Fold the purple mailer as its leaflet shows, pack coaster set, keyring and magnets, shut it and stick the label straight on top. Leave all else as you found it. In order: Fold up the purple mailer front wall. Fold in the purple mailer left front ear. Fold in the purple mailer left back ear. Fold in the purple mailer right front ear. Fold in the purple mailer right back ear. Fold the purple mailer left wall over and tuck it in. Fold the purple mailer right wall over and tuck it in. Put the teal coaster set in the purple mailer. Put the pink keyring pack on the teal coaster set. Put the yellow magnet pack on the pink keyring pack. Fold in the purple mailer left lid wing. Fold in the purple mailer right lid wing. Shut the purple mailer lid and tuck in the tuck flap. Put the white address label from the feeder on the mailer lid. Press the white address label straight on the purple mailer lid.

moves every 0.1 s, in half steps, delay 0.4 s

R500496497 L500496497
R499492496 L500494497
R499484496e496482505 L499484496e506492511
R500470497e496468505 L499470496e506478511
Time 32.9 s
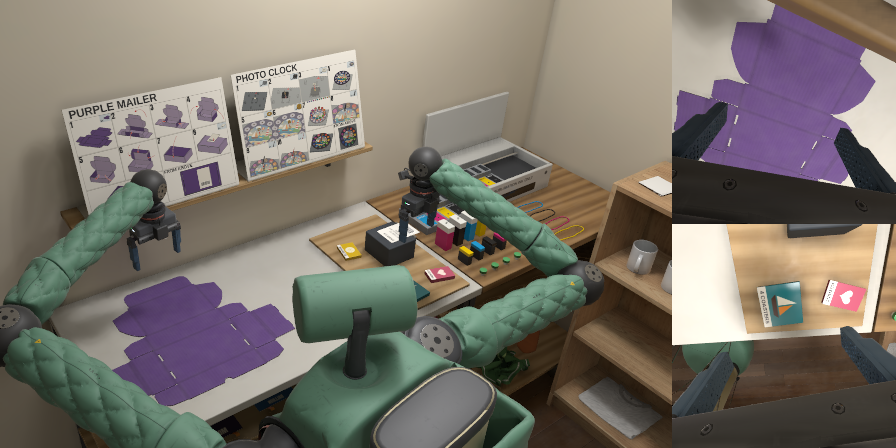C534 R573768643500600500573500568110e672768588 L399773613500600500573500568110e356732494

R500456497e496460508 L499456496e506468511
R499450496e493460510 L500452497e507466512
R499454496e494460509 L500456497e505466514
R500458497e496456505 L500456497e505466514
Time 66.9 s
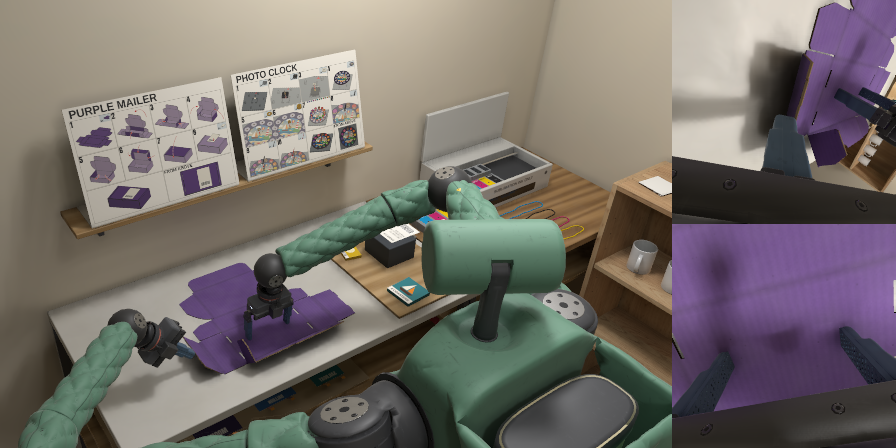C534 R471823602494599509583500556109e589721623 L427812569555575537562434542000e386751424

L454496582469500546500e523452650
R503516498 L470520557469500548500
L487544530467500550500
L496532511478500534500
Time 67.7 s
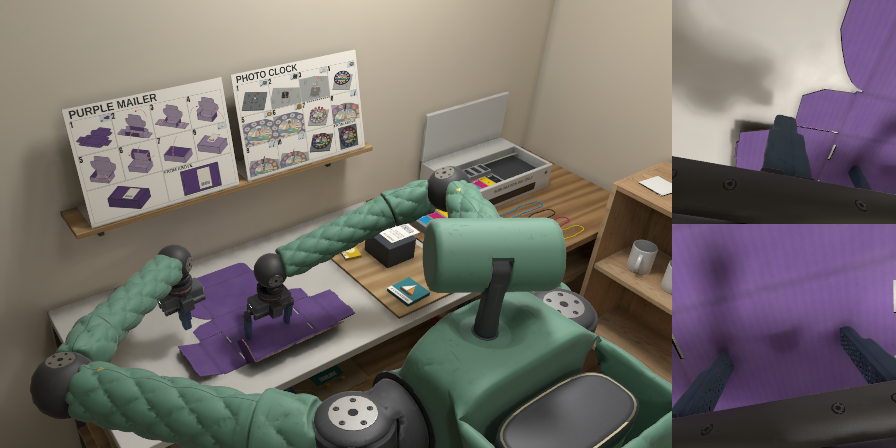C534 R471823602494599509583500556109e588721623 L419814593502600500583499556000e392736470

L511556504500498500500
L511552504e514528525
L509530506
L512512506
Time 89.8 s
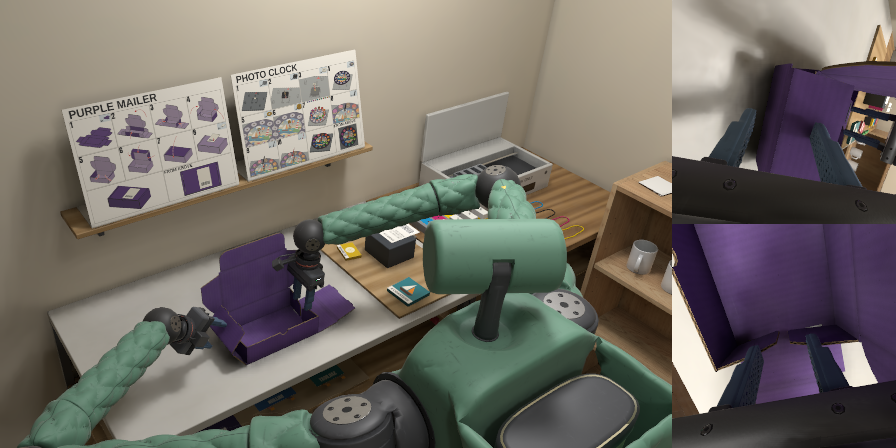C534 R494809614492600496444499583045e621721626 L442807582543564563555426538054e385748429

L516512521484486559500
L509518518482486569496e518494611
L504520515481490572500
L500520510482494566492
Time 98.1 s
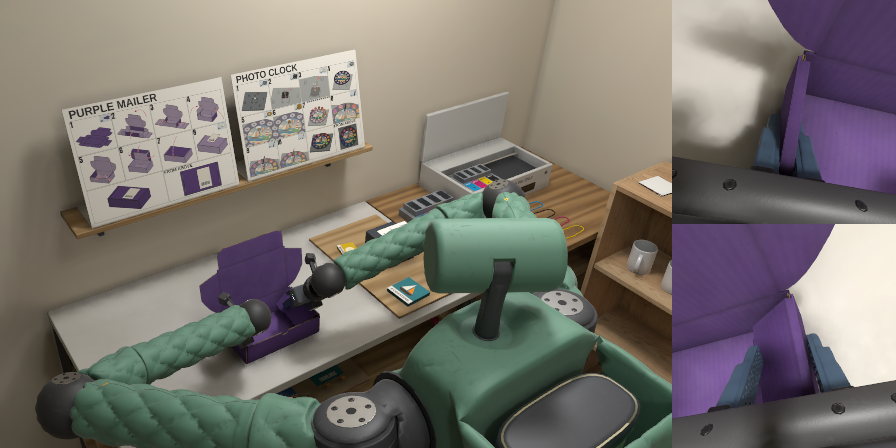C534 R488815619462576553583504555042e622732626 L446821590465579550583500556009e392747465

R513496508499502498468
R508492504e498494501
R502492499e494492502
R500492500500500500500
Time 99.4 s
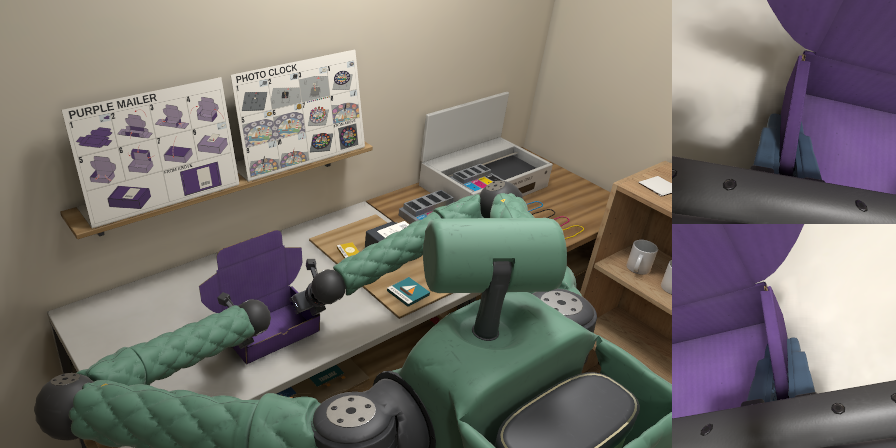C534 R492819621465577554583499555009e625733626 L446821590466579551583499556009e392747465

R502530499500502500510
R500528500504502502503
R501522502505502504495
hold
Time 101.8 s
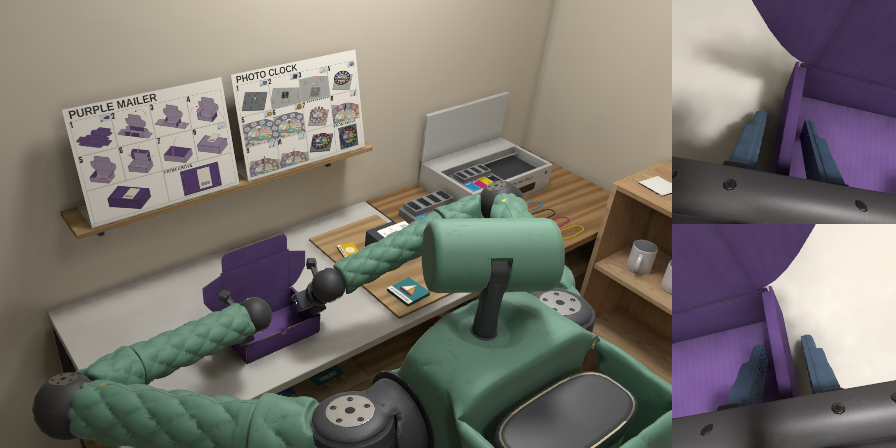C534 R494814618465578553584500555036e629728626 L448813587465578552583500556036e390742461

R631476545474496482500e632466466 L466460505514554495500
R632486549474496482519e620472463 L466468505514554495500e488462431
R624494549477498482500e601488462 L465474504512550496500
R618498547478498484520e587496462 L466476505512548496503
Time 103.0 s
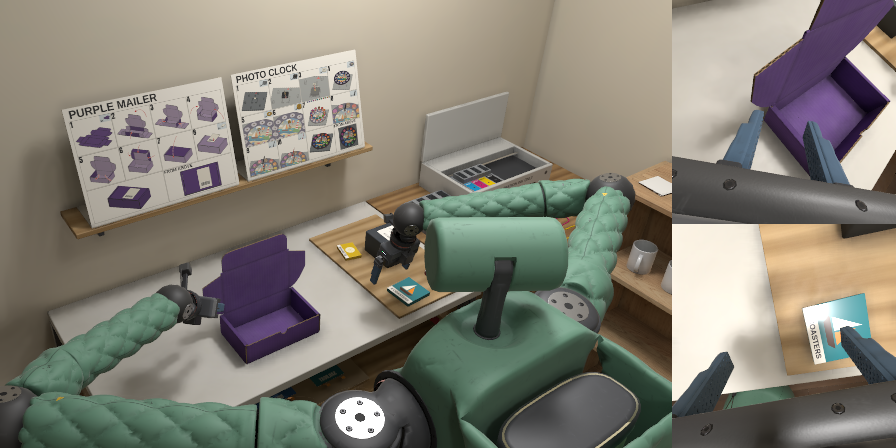C534 R559798634487598517580500560110e689716606 L437787584532562572594491467042e383719427

R517568510 L472482513512548496500
R500552503 L474478515512548496500
L474480515512546496500
L483486508510530497500
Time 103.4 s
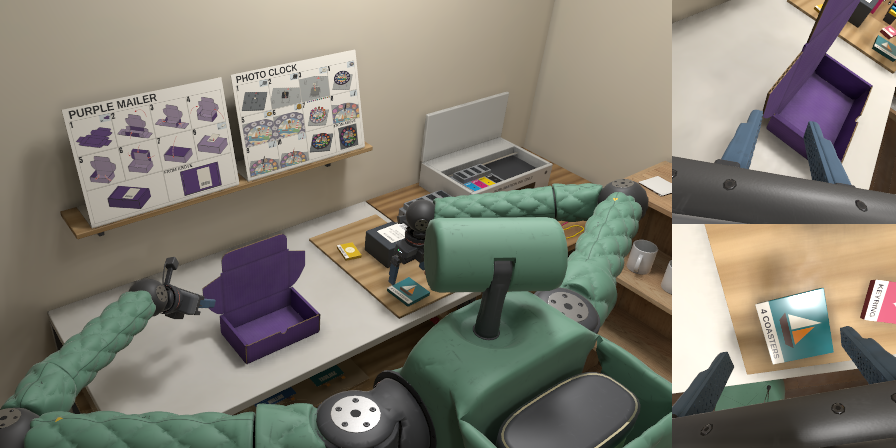C534 R572805641494600508579500561110e694719604 L431784586550557565582492443045e383733428

hold
hold
L502496496500500500500
R499498498
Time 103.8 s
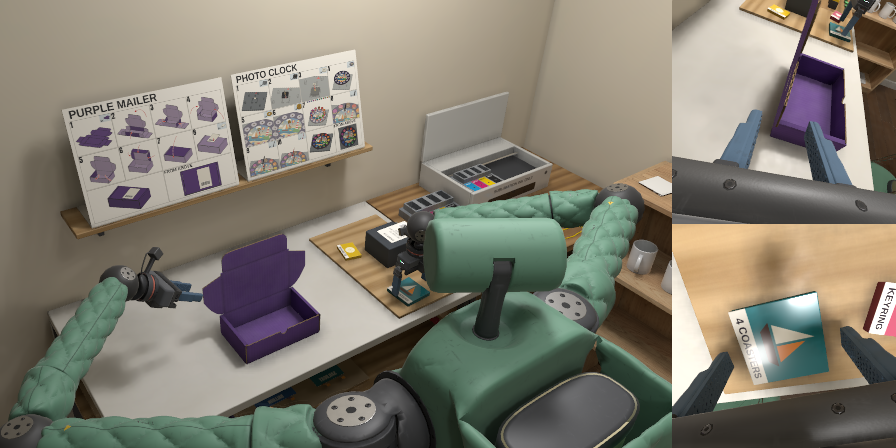C534 R573815642494600506579500561110e692721605 L425780590572550548558495418045e385742437

hold
hold
R500498497
L498498497
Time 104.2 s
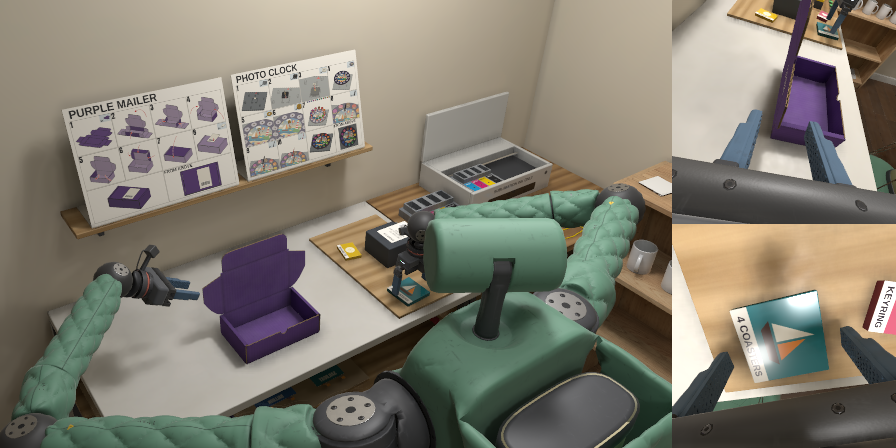C534 R573814641494600507579500561110e692721605 L425780590573550547556496417045e385743437

hold
hold
R499514498e475498514
R496528498500500500492
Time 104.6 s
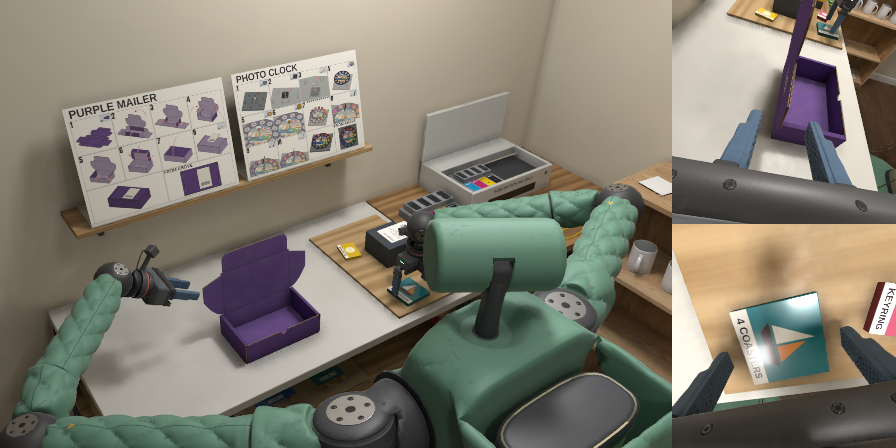C534 R573815642494600507579500561110e692721605 L425780590573550547556496417045e385743437

R499526498
R499516498
hold
R500498497
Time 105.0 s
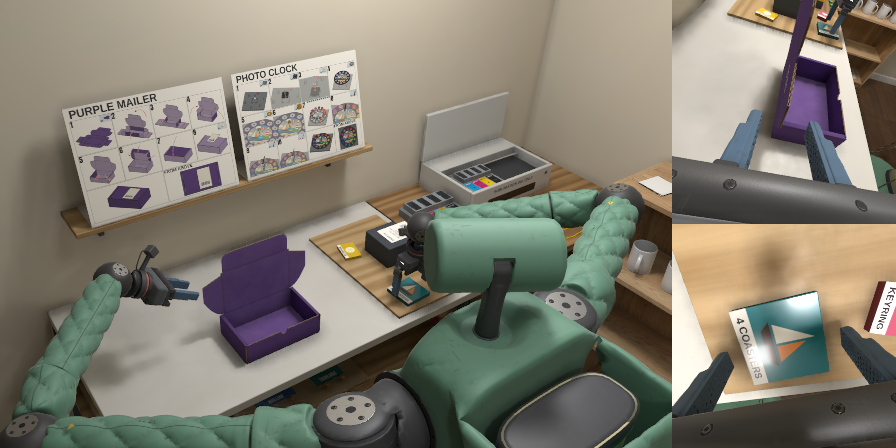C534 R572817642494600507579500561110e691720606 L425780590573550547556496417045e385743437

R502496496502500499492
hold
R499498498500500500493
hold
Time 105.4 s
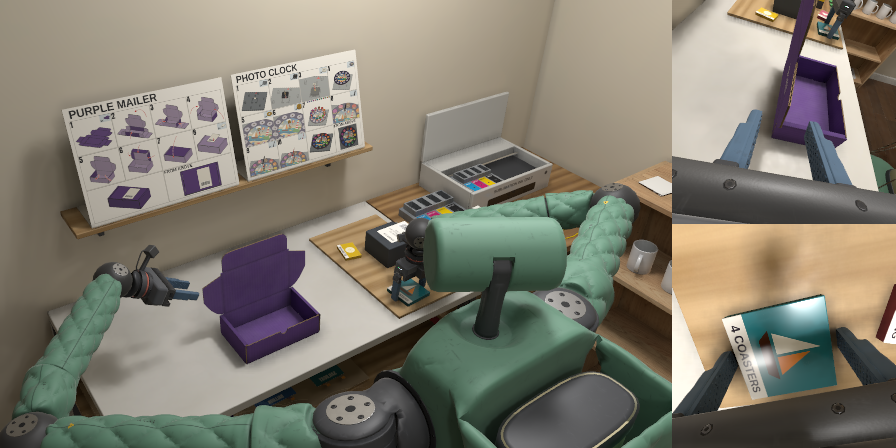C534 R572820642494600507579501561102e690721606 L425780590573550547556496417045e385743437

R502498499500500500496
hold
R500498497
hold
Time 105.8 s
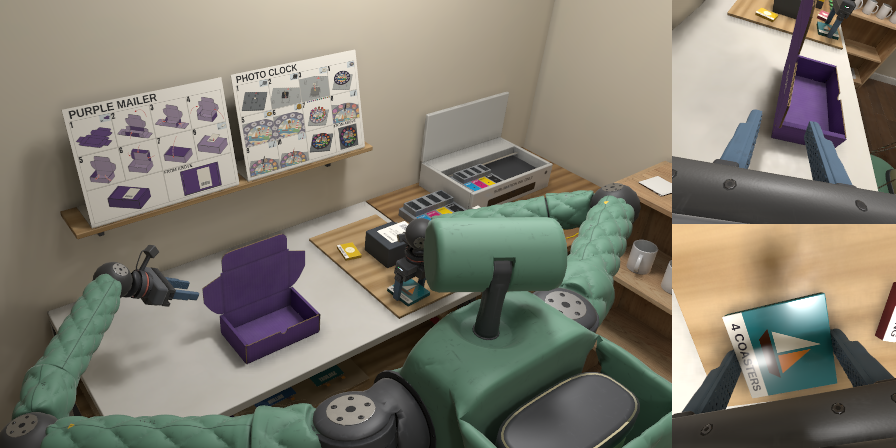C534 R572820642495600507579500561089e690721606 L425780590573550547556496417045e385743437

hold
R500482497500500500506
R494464495
R458444481500502500500
R418432464e432480539
R392440453e407476550
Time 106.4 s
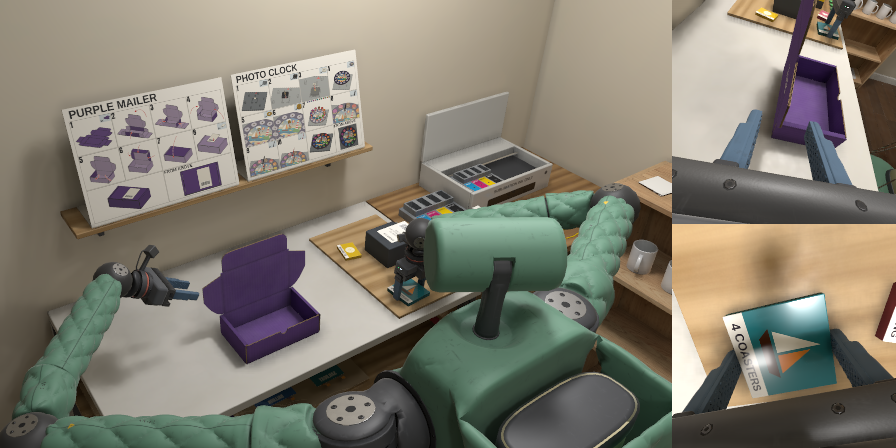C534 R572819642495600507579500561089e691721606 L425780590573550547556496417045e385743437

R384458449500502500500e391478552
R380470447
R382478449500502500500
R380484447e371494541
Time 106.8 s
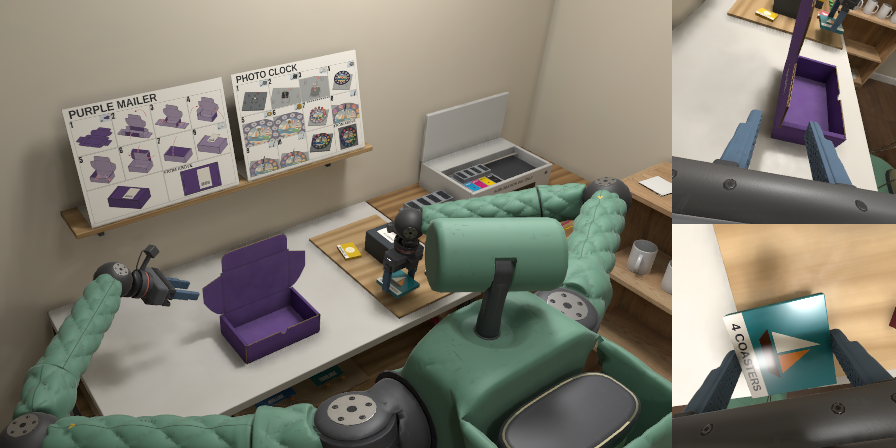C534 R557807636495600507580500560088e680717612 L425780590573550547556496417045e385743437

R379486446501502502500e362494536
R380488447e366496528
R383492448500502500500e368504521
R382494449500502500500e366508515
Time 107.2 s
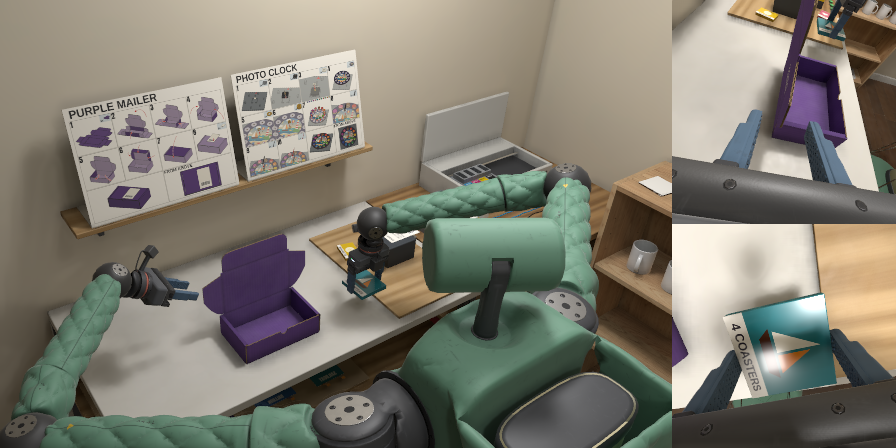C534 R530803625495600507581500559088e656714621 L425780590573550547556496417045e385743437

R382496449501502502500e360506507
R384502449500502503500e366510501
R390504453e371516494
R400502457500502500500
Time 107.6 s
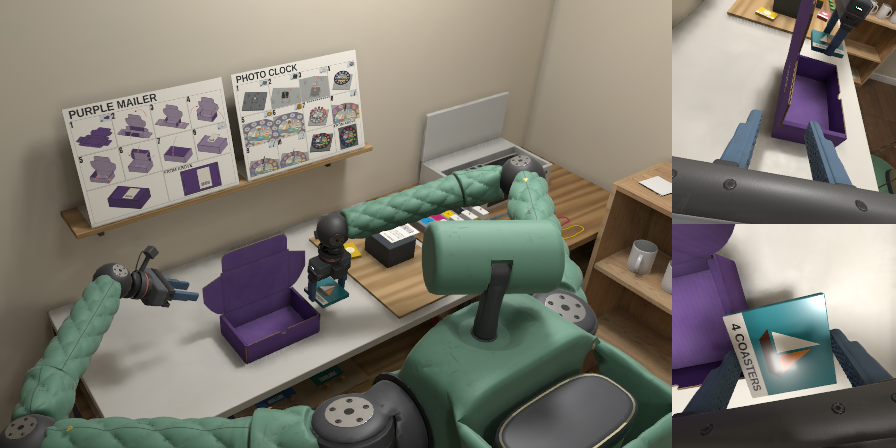C534 R504801614496600507582499557088e628713626 L424780590573550547556496417045e385743437

R421506464
R452502479
R488498494
R504496499500500503500
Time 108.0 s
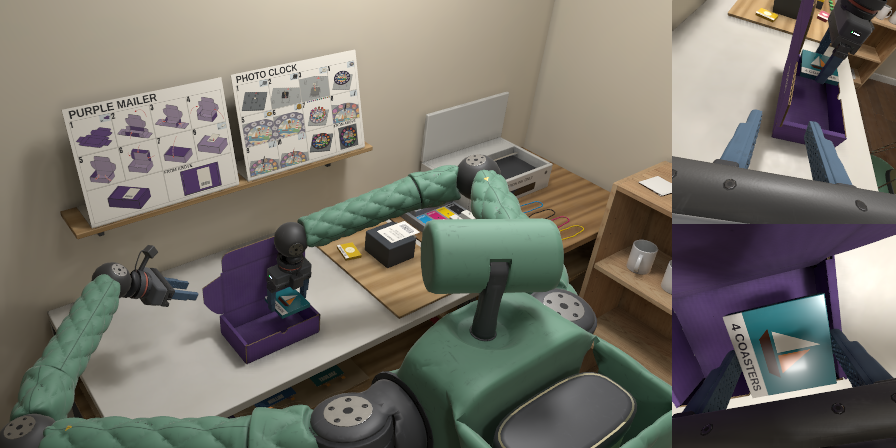C534 R479803604496600507583499556088e602714625 L424780590573549547556496417045e385743437

hold
R503502500
R503528500
R503556500e478536497
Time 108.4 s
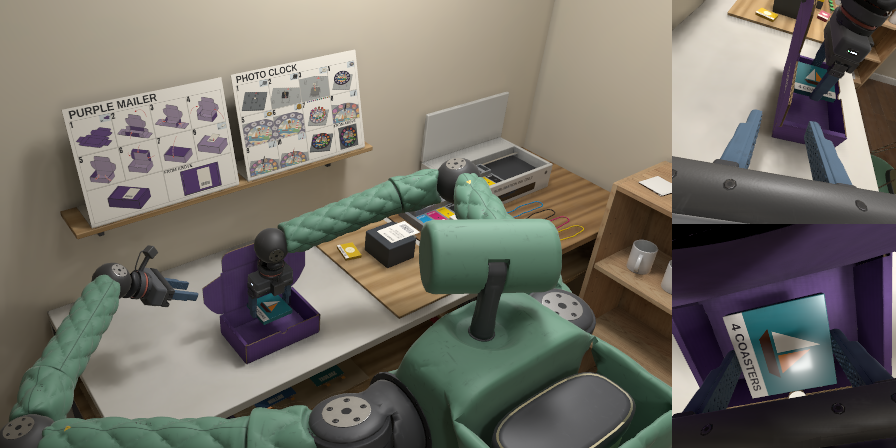C534 R473804601495600507583500556088e595715624 L425780590573550547556496417045e385743437

R504570499e479540498
R503564500
R504546499
R504524499
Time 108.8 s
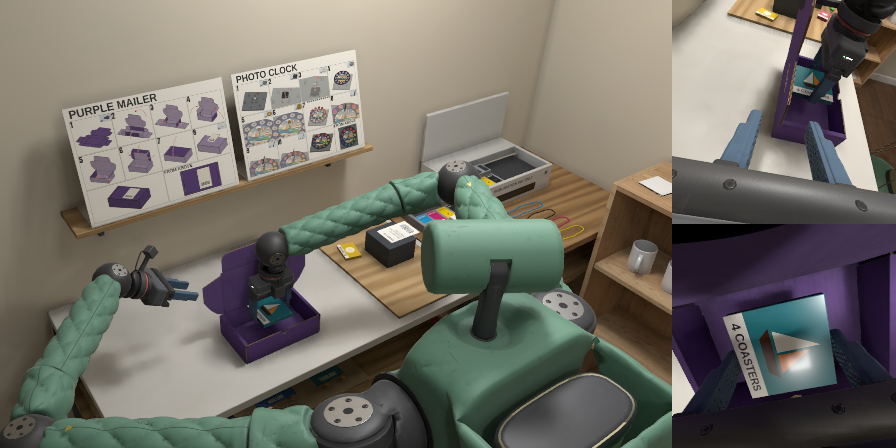C534 R473810601495600507583500556088e594719624 L424780590573549547556496417045e385743437

R503512498
R503506498500500500518
R502500499
hold
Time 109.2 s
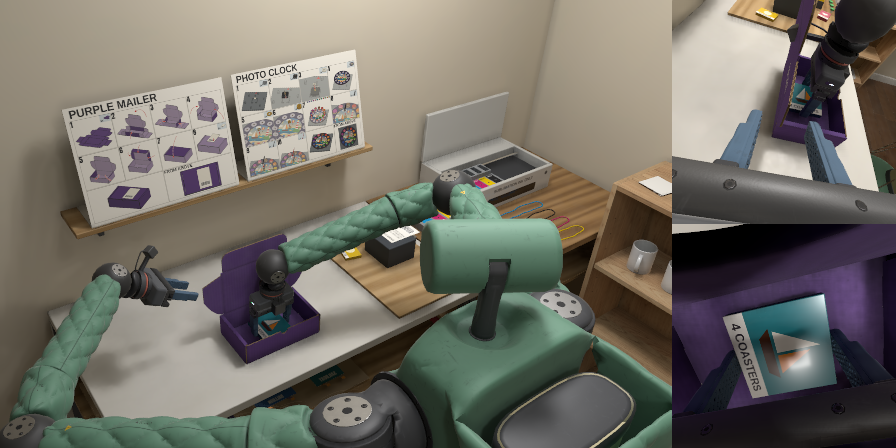C534 R473821602495600507583500556088e593724624 L424780590573550547556496417045e385743437

R503498500
hold
hold
hold
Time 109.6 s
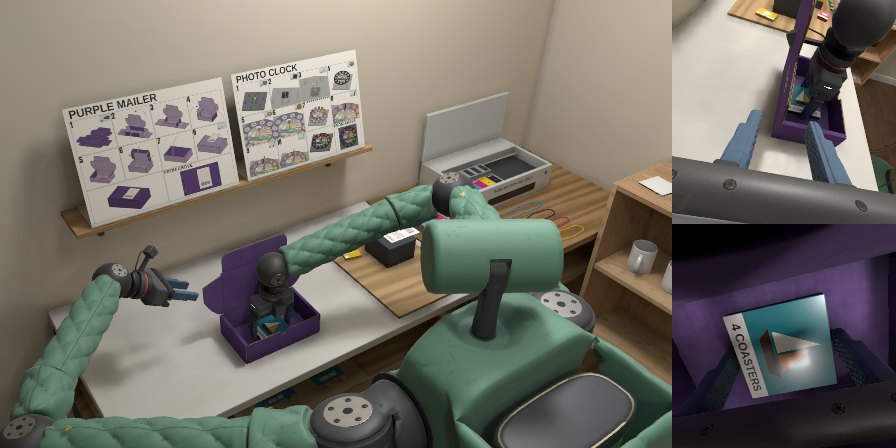C534 R473823601495600507583500556106e593725624 L424780590573549547556496417045e385743437

hold
hold
R504496499
R506496501
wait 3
R502470499
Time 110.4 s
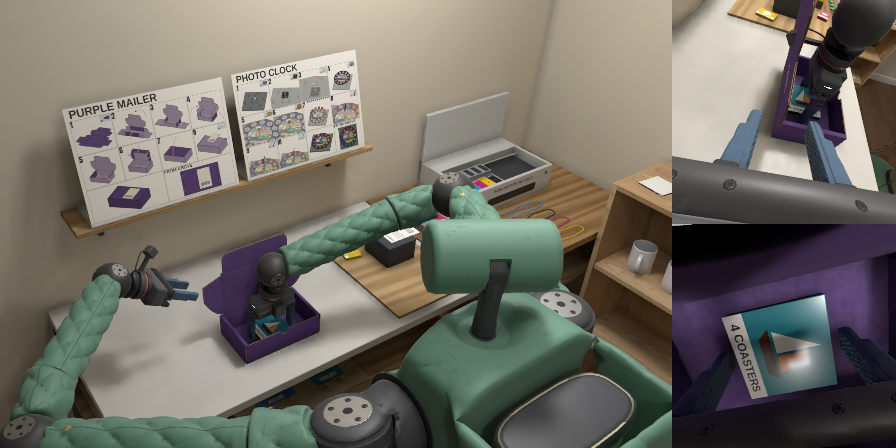C534 R473822601495600507583500556106e593725624 L424780590573549547556496417045e385743437

R507440502e501472502
R534416512500504500500
R568404527500506500500
R598416541500508500500e598466511
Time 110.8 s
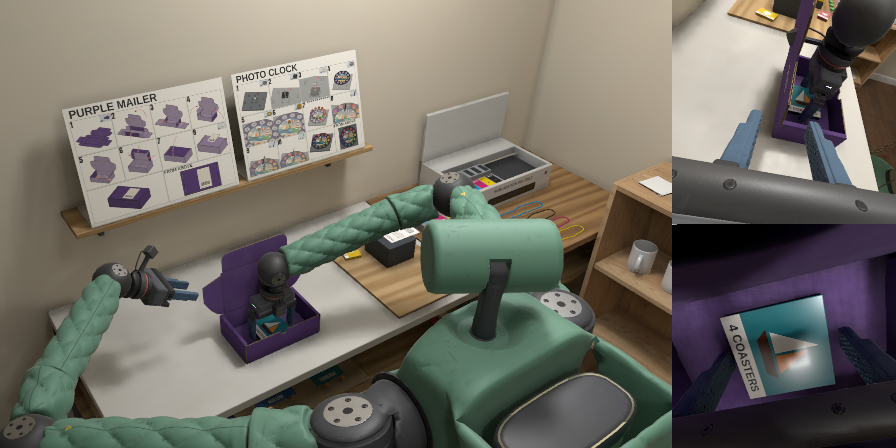C534 R473820602495600507583500556106e593724624 L424780590573550547556496417045e385743437

R613436550500508500500e610472507 Le504512519
R622458556500508500500e616480501
R626474558500508500500e616496495
R623478558500508500500e617502490
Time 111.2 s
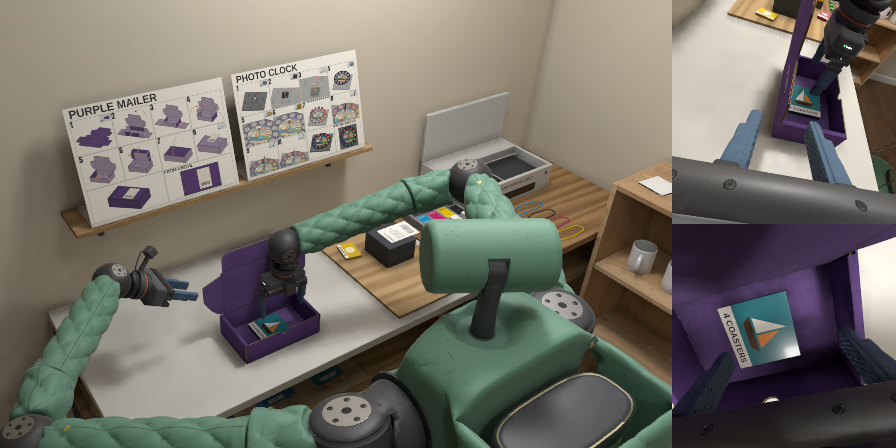C534 R486802607495600508585500553106e609714626 L425780590573549547556496417045e385742437

R626486558499508498500e615504484
R630490560499508498500e618506477
R630488563500508500497e618508471
R627494560500508500497e606514468
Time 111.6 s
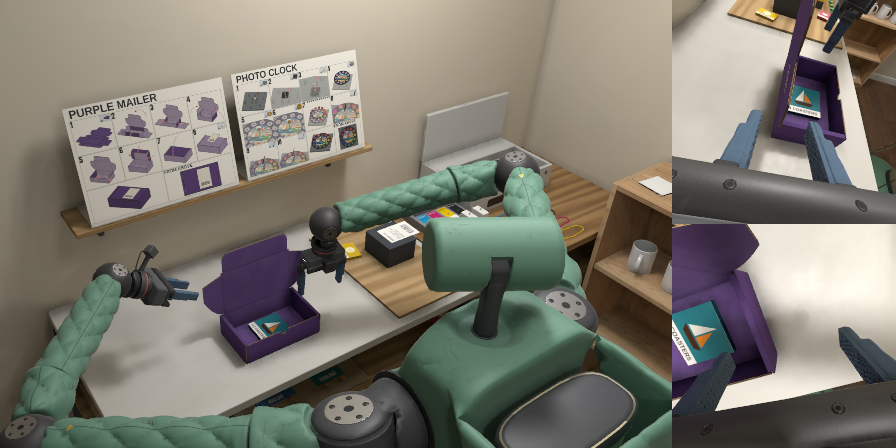C534 R512795619495600508588500548106e638710625 L424780590573550547556496417045e385743437

R629496559500508500500e604510462
R627500560500508497500e597512460
R624500559500508497500e584514459
R624502559500508500500e582518456
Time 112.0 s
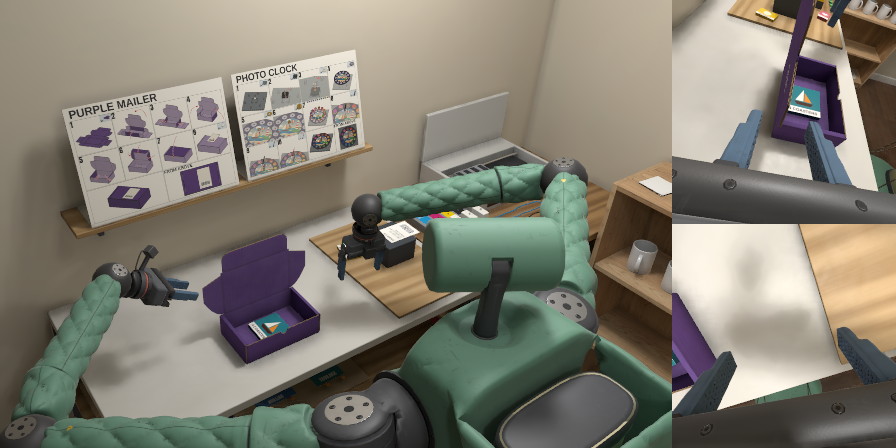C534 R540794633496600508591501542103e667711617 L425780590573550547556496417045e385743437

R626506561500508500500e578520454
R622514559502508499500e566518458
R615524556502508499500e554518462
R604540552500508500500e540516470
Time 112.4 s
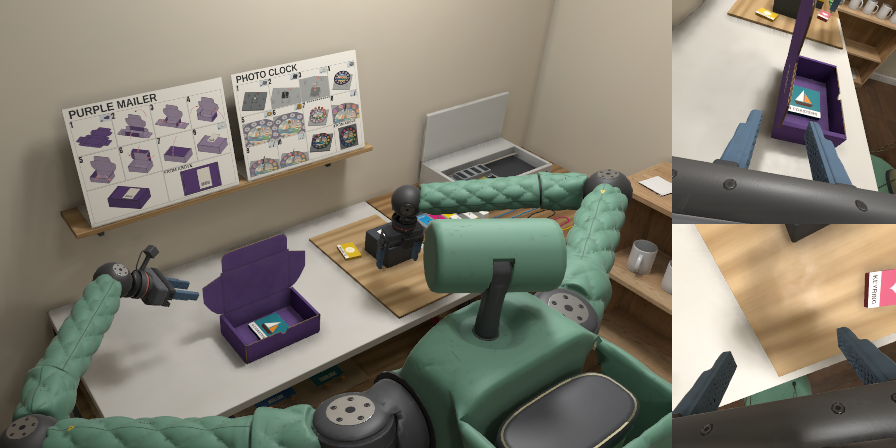C534 R568794646496600508593501537103e690714606 L425780590573550547556496417045e385743437

R586556545500506500500e524520482
R550566530e498516501
R514566512e474512519
R497542500e473504520
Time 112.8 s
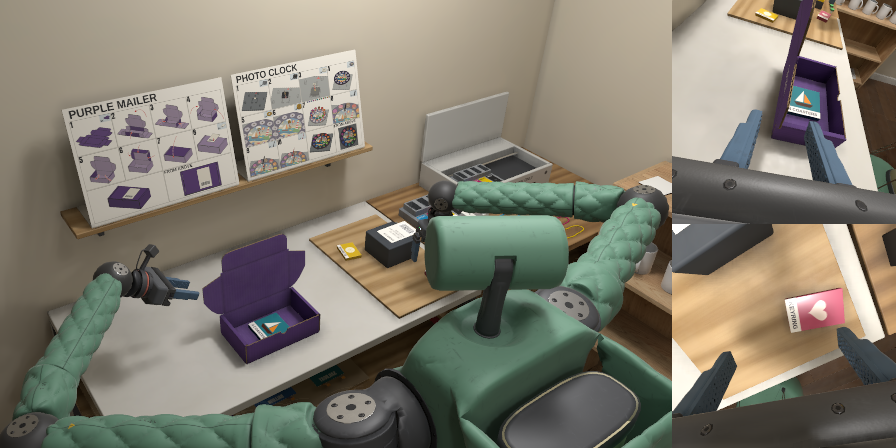C534 R594801659496600508595501531103e705718595 L425780590573550547556496417045e385743437

R496510498e482500516
hold
hold
hold
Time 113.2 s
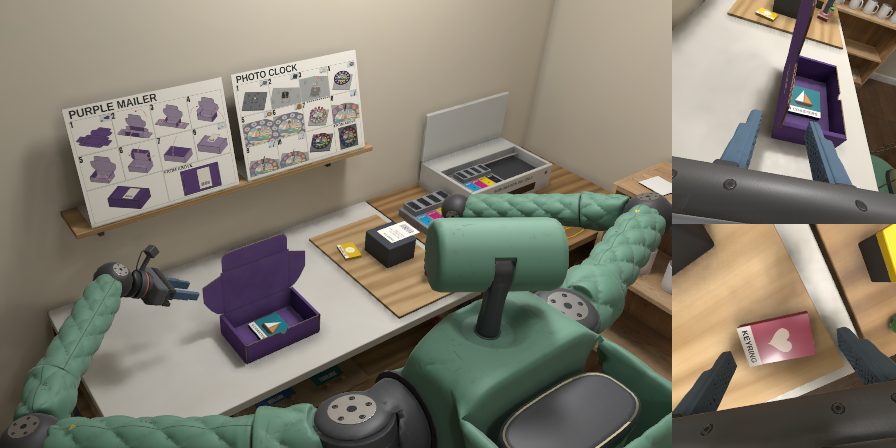C534 R601814663497600508595501530103e706721595 L425780590573550547556496417045e385744437

hold
R498498497
R495496496
hold
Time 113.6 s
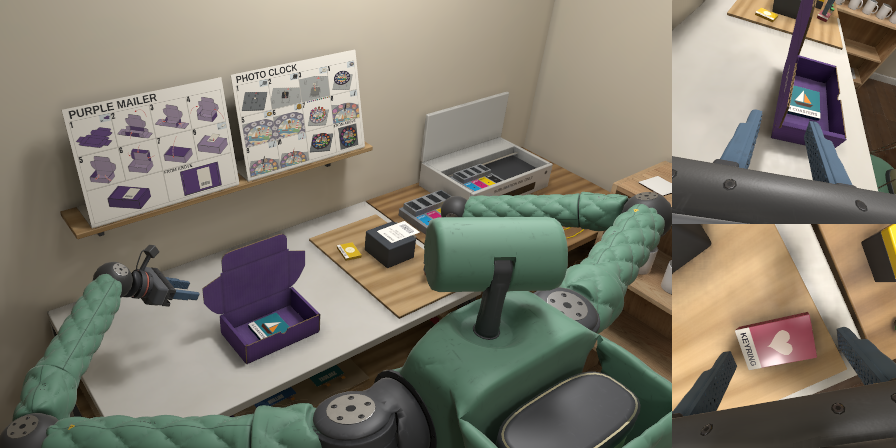C534 R601814663497600508595501530103e706721595 L425780590573550547556496417045e385743437

hold
hold
R496514495
R492530496502502499492
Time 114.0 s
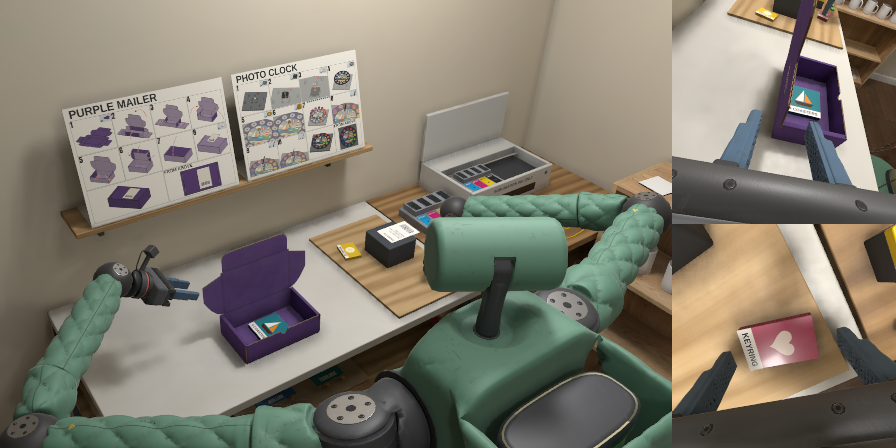C534 R600814663497600508595501530103e705721595 L425780590573550547556496417045e385743437

R493526498
R498514497500500500496
R500504497
hold
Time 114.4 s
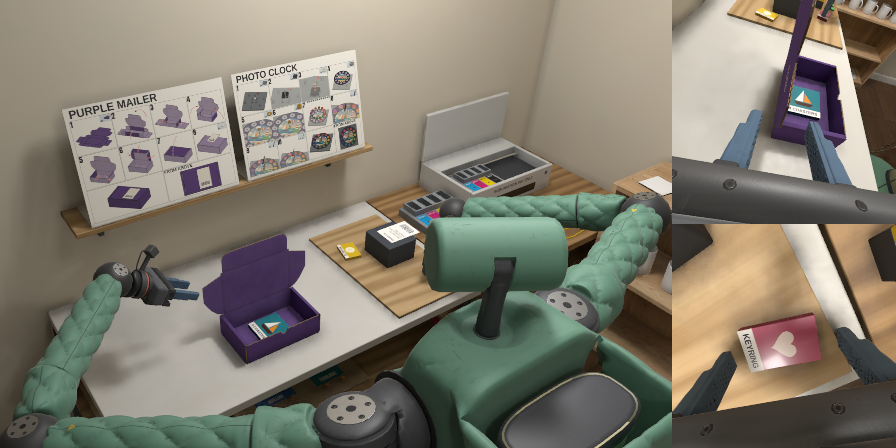C534 R599818663497600509596500529096e704721596 L425780590573550547556496417045e385743437

hold
R500496497500500500492
hold
R499496498500500500492
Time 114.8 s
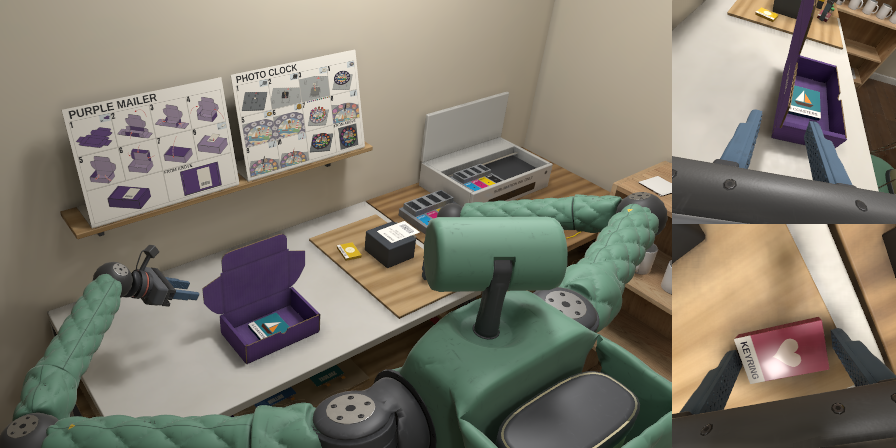C534 R599820663497600508596500529092e703722597 L425780590573550547556496417045e385743437

hold
hold
hold
R500496497500500500497
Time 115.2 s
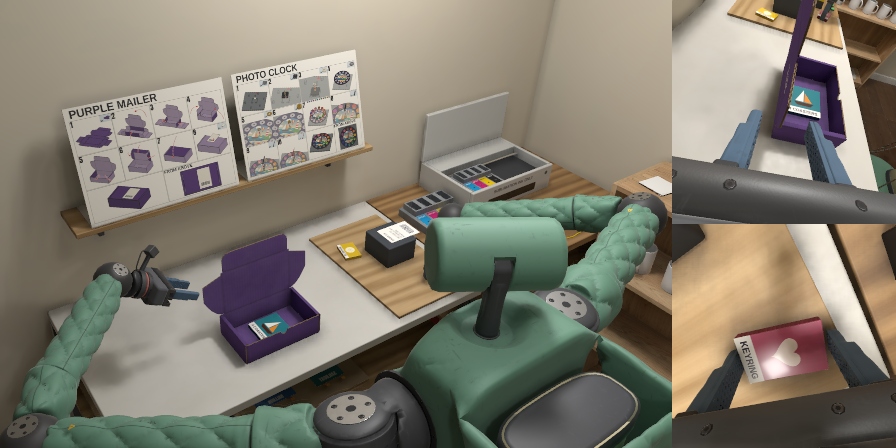C534 R599820663497600508596500529079e703722597 L425780590573550547556496417045e385743437

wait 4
R502496496
hold
hold
hold
R498480497500500500496
R492462493
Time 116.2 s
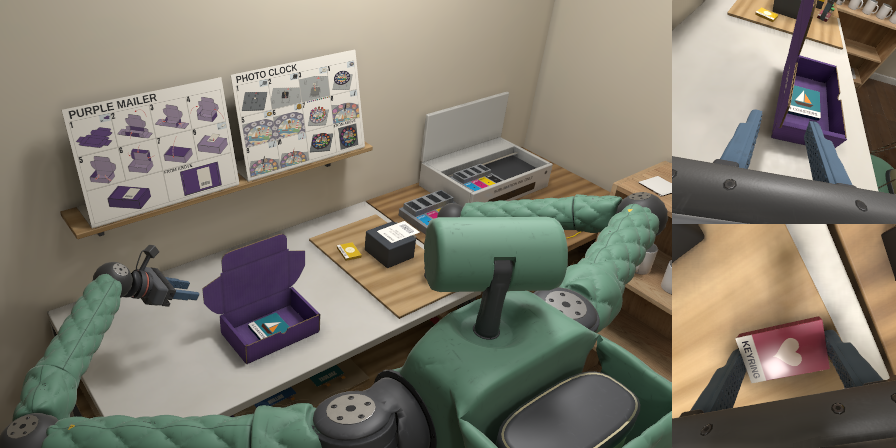C534 R599820663497600508596500529078e704722596 L425780590573550547556496417045e385743437

R462446479502498499500
R427436462502496499500e458484531
R406444451500494500500e438480544
R394458445500492500506e426482551
R391472444500492500500e421488552
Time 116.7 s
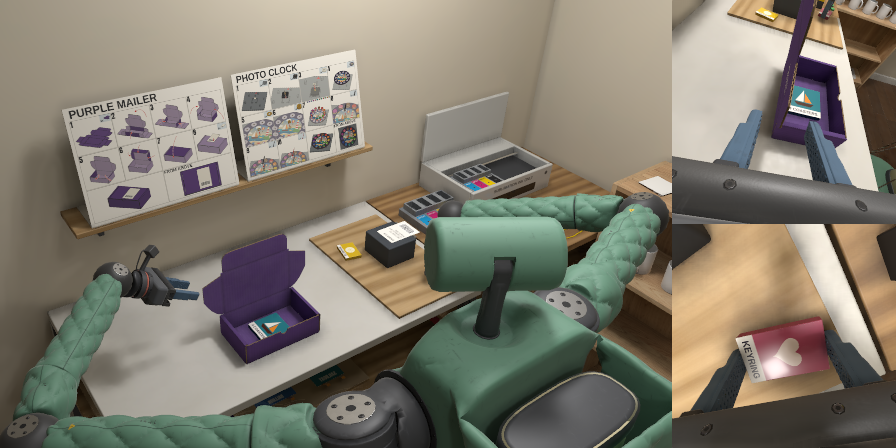C534 R598815662497600508596500529078e703721597 L425780590573550547556496417045e385743437

R391478444498492501500e414490552
R391482442498492501500e402490553
R392486443500494500500e398490551
R391490442500492500500e396494548
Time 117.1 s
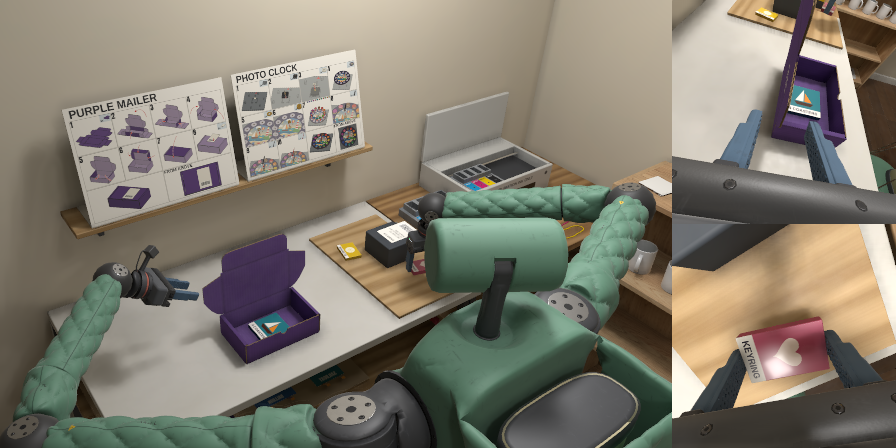C534 R576805652497600509594500534078e691717605 L425780590573550547556496417045e385744437

R391490442500492500500e391494544
R390490443500492500500e388496541
R390492443501492502500e385498536
R394496445501492502500e386500531
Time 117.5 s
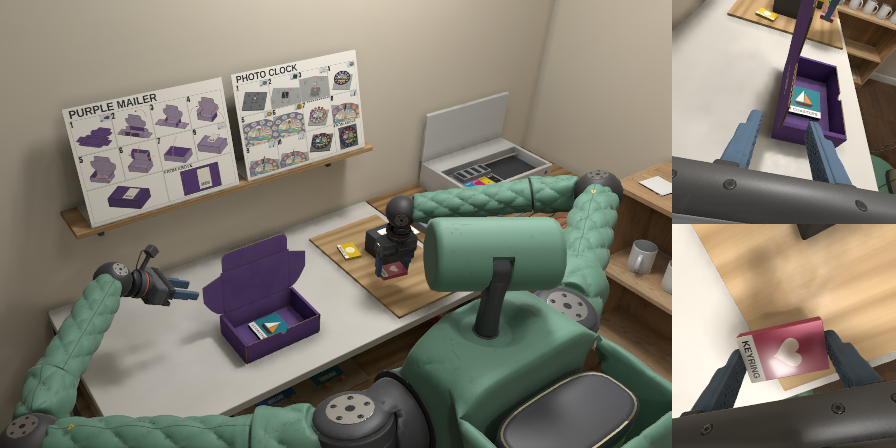C534 R552803640497600508592500539078e672714615 L425780590573550547556496417045e385744437

R394496445500492500500e378502527
R392496443498494501500e378504521
R391496444498494501500e376504515
R391498444500492500500e373512510
